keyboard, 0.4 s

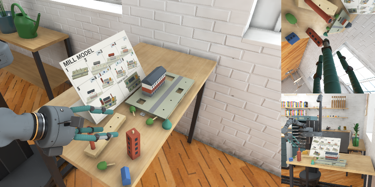R -105 461 432, 65 54 53, -58 -10 81, 68. Base. Camera 650, 0 61 79, 100 0 0

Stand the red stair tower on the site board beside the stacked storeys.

> d17 f2 w4 i10 e9 j7
